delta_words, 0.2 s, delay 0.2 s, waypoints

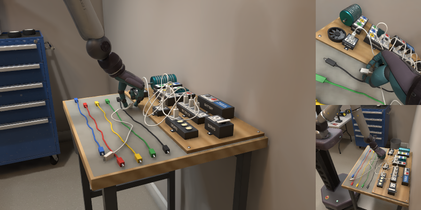R -100 348 979, -10 99 10, 94 6 34, 11, tips 15 29 124, 15 65 125, 6 44 74, -10 40 66, -22 39 60. Base. Camera 1190, -1 34 94, 100 2 0

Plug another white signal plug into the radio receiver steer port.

R right 0 close 5t500505500i500496500m500500500r500500501l500501499 B500500500
